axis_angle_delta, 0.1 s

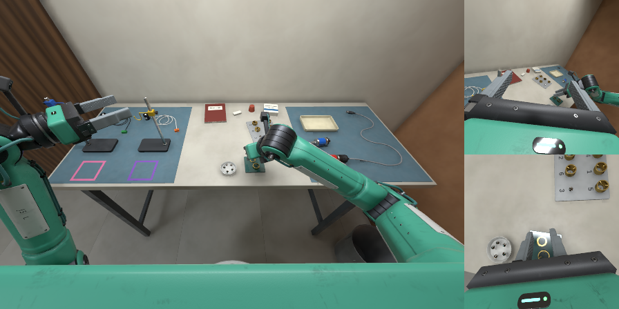R 549 -84 45, 54 18 -83, 33 -94 1, 31. L 482 272 294, 68 -73 -7, -71 -68 18, 110. Camera 131 0 534, 64 0 -77, -1 -100 0

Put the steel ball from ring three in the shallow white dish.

right position: 3.1 -1.1 1.9; rotation: -0.03 -0.28 -0.96 1.6
left position: 0.0 0.0 0.0
